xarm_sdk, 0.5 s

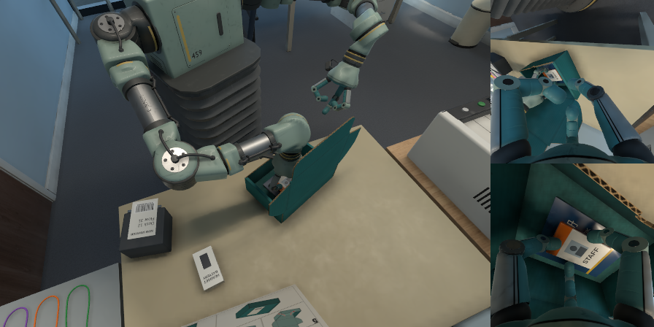R 470 -22 30, 0 0 -100, 0 100 0, 50, tips 0 -27 137, 34 13 140, -34 13 140. L 411 213 147, 0 -50 -87, -9 86 -50, 9, tips 0 0 147, 16 -9 108, -17 -9 108. Base. Camera 725 -347 704, -48 33 -81, 65 76 -7
right.set_servo_cartesian([469.6, -21.5, 29.5, -179.8, -0.1, -180.0])
right.set_gripper_position(300)
right.move_thumb(0.0, -26.6, 136.7)
right.move_index(33.9, 12.9, 139.8)
right.move_middle(-33.9, 13.1, 139.8)
left.set_servo_cartesian([410.5, 213.2, 147.3, -150.1, -2.5, -175.5])
left.set_gripper_position(54)
left.move_thumb(0.0, 0.0, 147.0)
left.move_index(16.1, -9.0, 107.9)
left.move_middle(-16.6, -9.5, 108.0)
base.move(0.0, 0.0, 0.0)

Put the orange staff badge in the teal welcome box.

right.set_servo_cartesian([469.8, -21.1, 29.2, -179.8, -0.1, -180.0])
right.set_gripper_position(434)
right.move_thumb(0.0, -47.1, 145.7)
right.move_index(41.3, 21.0, 146.0)
right.move_middle(-42.4, 20.7, 145.9)
left.set_servo_cartesian([410.6, 213.2, 147.3, -150.0, -2.5, -175.5])
left.set_gripper_position(57)
left.move_thumb(0.0, 0.5, 146.8)
left.move_index(16.2, -9.1, 107.8)
left.move_middle(-16.6, -9.6, 108.4)
base.move(0.0, 0.2, 0.0)
